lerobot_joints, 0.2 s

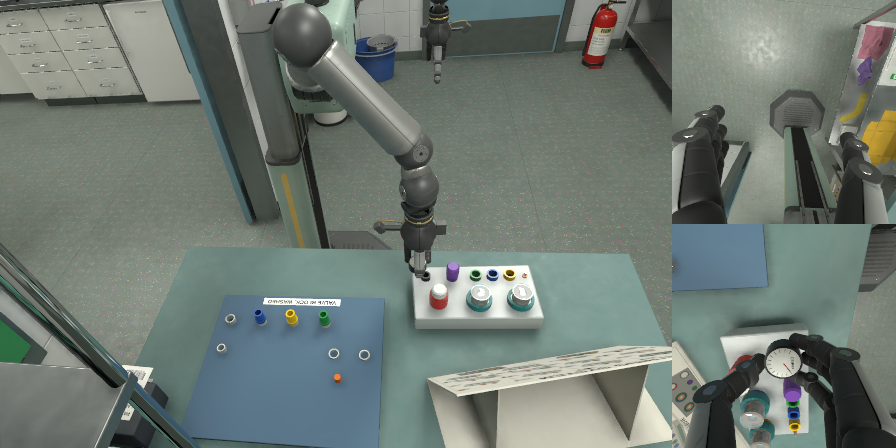R joints -7 132 -38 117 -32 20 23, 322 -561 120, 0 1 -100, -5 100 1, 37, tips 0 -29 145, 23 15 147, 0 26 146, -23 11 146. L joints 129 39 -110 135 -73 26 -86, 381 155 235, 0 0 -100, 0 -100 0, 126, tips 0 76 145, 23 -74 147, 0 -74 147, -23 -74 147. Torso joints 771. Base. Camera 312 -1234 945, -17 68 -71, 99 12 -12
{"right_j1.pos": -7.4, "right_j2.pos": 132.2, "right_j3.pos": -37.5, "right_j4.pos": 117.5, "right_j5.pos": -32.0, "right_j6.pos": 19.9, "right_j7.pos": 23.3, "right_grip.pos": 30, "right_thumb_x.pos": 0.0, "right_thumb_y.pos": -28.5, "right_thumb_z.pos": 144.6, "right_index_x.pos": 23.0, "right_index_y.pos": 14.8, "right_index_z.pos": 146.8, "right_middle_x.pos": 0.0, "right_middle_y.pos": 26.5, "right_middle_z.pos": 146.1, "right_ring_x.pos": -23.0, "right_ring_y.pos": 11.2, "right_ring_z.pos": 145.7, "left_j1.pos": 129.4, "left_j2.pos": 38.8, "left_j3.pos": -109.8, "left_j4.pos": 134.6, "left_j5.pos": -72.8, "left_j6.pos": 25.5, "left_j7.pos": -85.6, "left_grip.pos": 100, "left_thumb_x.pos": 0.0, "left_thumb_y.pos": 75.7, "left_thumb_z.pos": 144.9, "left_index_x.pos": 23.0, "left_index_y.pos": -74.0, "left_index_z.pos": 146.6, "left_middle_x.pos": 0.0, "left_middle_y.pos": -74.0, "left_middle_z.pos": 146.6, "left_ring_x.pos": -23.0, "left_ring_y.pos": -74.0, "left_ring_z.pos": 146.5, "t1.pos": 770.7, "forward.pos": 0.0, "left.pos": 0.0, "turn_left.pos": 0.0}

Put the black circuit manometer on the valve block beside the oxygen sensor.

{"right_j1.pos": -10.1, "right_j2.pos": 130.8, "right_j3.pos": -33.5, "right_j4.pos": 116.3, "right_j5.pos": -33.0, "right_j6.pos": 19.4, "right_j7.pos": 24.8, "right_grip.pos": 18, "right_thumb_x.pos": 0.0, "right_thumb_y.pos": -19.1, "right_thumb_z.pos": 141.6, "right_index_x.pos": 23.0, "right_index_y.pos": 7.9, "right_index_z.pos": 144.6, "right_middle_x.pos": 0.0, "right_middle_y.pos": 20.5, "right_middle_z.pos": 145.1, "right_ring_x.pos": -23.0, "right_ring_y.pos": 9.1, "right_ring_z.pos": 144.7, "left_j1.pos": 129.5, "left_j2.pos": 38.8, "left_j3.pos": -109.7, "left_j4.pos": 134.7, "left_j5.pos": -72.8, "left_j6.pos": 25.6, "left_j7.pos": -85.5, "left_grip.pos": 100, "left_thumb_x.pos": 0.0, "left_thumb_y.pos": 75.7, "left_thumb_z.pos": 144.9, "left_index_x.pos": 23.0, "left_index_y.pos": -74.0, "left_index_z.pos": 146.6, "left_middle_x.pos": 0.0, "left_middle_y.pos": -74.0, "left_middle_z.pos": 146.6, "left_ring_x.pos": -23.0, "left_ring_y.pos": -74.0, "left_ring_z.pos": 146.5, "t1.pos": 770.7, "forward.pos": 0.0, "left.pos": -0.1, "turn_left.pos": 0.0}
